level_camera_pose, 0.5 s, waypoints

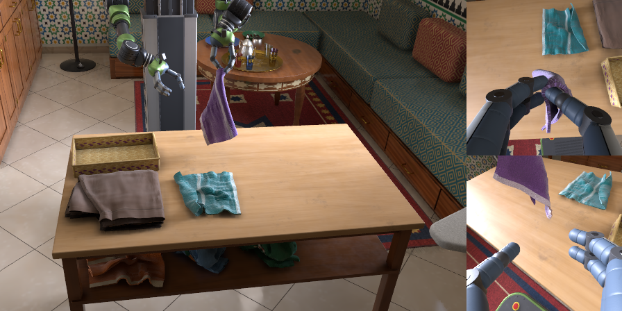R -195 835 1876, 64 53 -55, -65 0 -76, 59, tips 0 -39 146, 12 38 147, -12 37 146. L 3 695 1760, 10 83 -55, -99 10 -4, 0, tips 0 9 146, 12 -4 148, -12 -6 147. Base. Camera 1036, 3 52 85, 100 -5 0
R451709719564553445435500424059t500500500i500500500m500500500 L501674690510583445401510496000t500500500i500500500m500500500 B500500500

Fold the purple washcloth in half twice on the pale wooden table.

R452708719562553441432498427050t500506499i500495500m500495500 L500674690512583445401510493000t500491497i500507497m500506498
